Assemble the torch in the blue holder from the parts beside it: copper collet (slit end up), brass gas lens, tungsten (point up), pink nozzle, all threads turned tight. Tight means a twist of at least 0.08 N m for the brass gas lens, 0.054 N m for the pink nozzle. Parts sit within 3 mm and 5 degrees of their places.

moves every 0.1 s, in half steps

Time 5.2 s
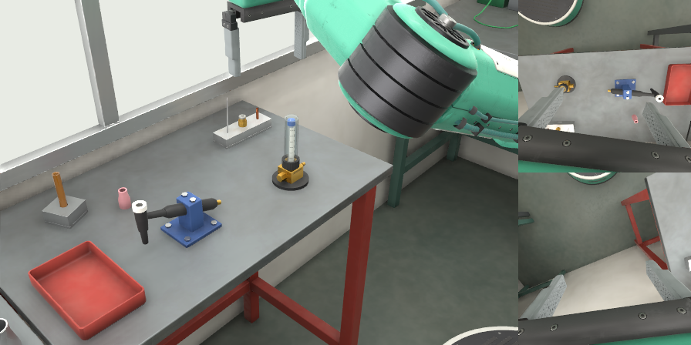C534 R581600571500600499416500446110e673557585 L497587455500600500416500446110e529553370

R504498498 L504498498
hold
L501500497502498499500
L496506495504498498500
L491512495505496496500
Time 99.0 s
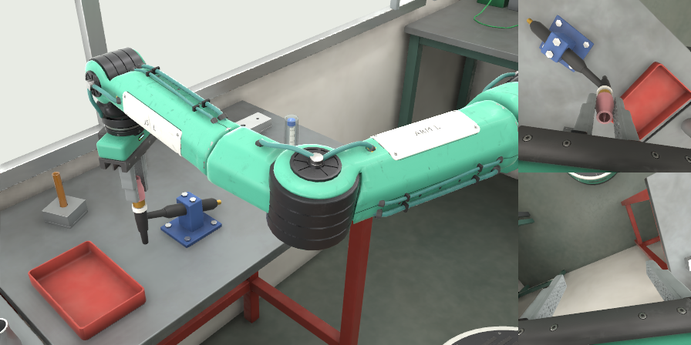C534 R581600570500600499416500446110e673557585 L441641445501600500468501405023e510596382

L502496499501534502500
L502496499501534502500
L502496499501538502500
L502496499501560502500
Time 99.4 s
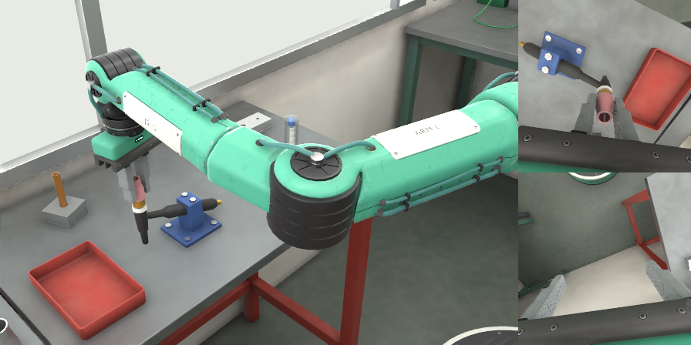C534 R581600570500600499416500446110e673557585 L441641445501600500443501418023e510596382

L502496499501586502500
L502496499500600500500
L502496499498602501500
L503496501501600502500
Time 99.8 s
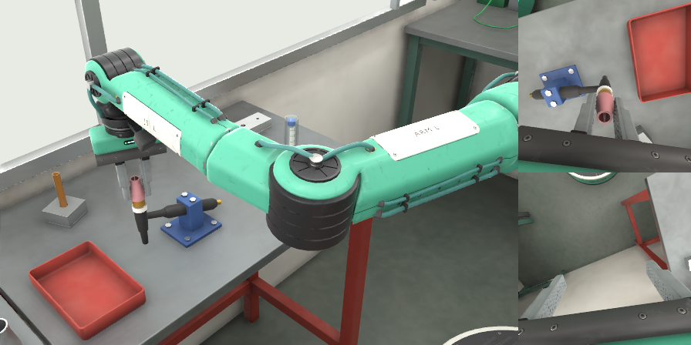C534 R581600570500600499416500446110e673557585 L441641444501600500404501474023e510597382

L503496501501600502500
L502496499501588502500
L502496499501572502500
L502496499501550502500
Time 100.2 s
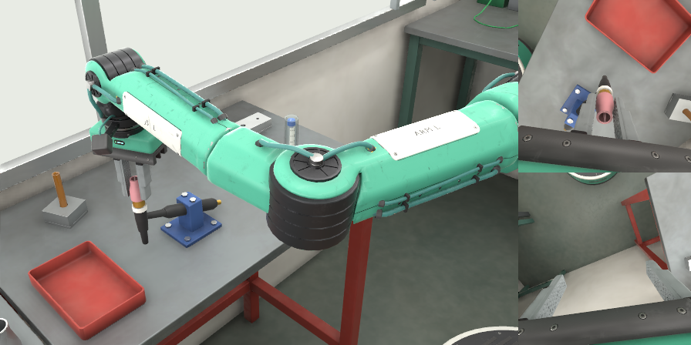C534 R581600570500600499416500446110e673557585 L441641445501600500408500538023e510596382

L504498498500474500500
hold
hold
hold
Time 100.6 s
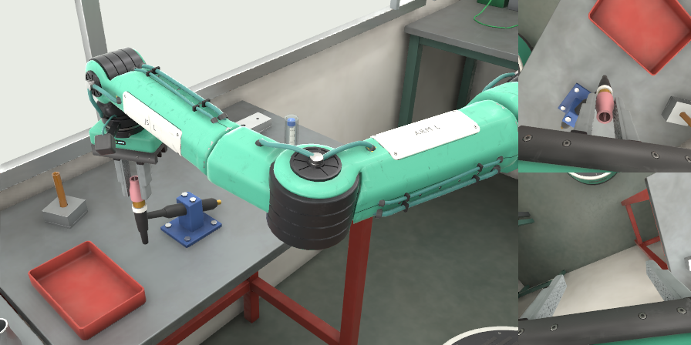C534 R581600571500600499416500446110e673557585 L441641445501600500404501528023e510596382

hold
L504498498500546500500
L504498498500584500500
L504498498500562500500
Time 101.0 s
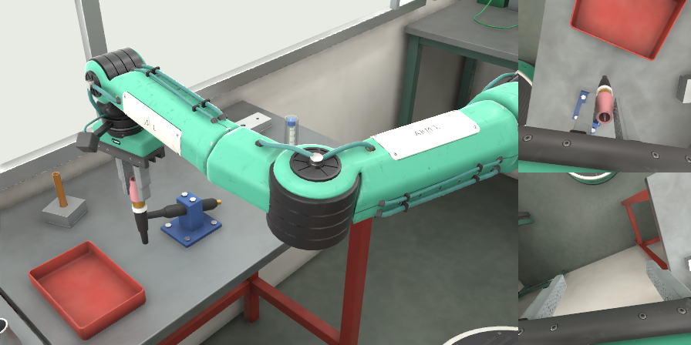C534 R581600570500600499416500446110e673557585 L441641445501600500417501556024e510596382

L504498498500524500500
hold
hold
hold
hold
L504498498500500500504
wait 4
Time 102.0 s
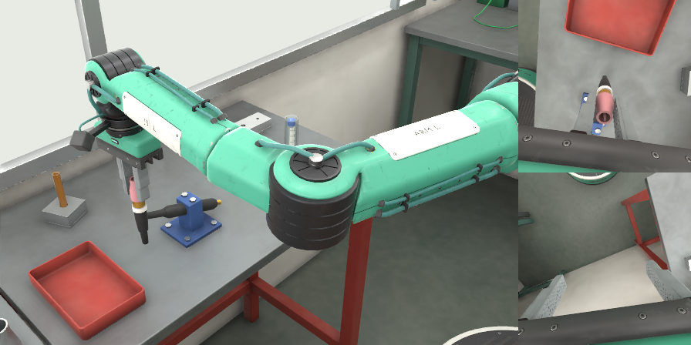C534 R581600571500600499416500446110e673557585 L441641444501600500423501564024e510596382

L504498498500500500526
hold
hold
hold
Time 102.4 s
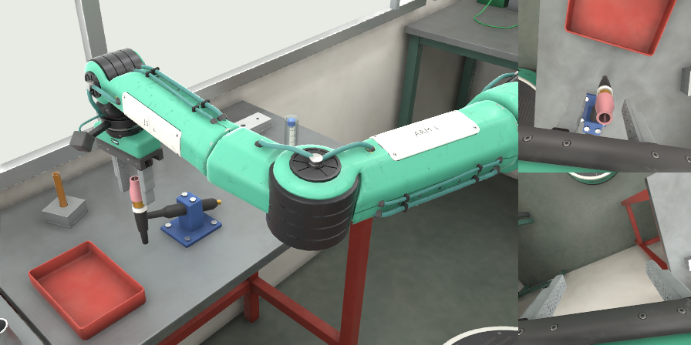C534 R581600570500600499416500446110e673557585 L441641444501600500423501564050e510596382

L504484498
L504462498
L506438500
L507416501
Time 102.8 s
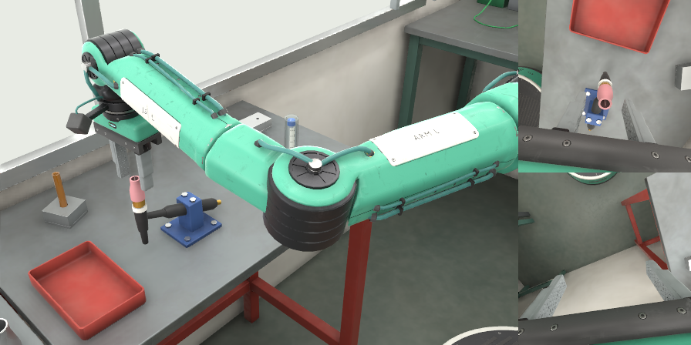C534 R581600570500600499416500446110e673557585 L441634445501600500424501564050e509598383

L509418505
L514442512
L518460516e489508524
L520466516e494490511
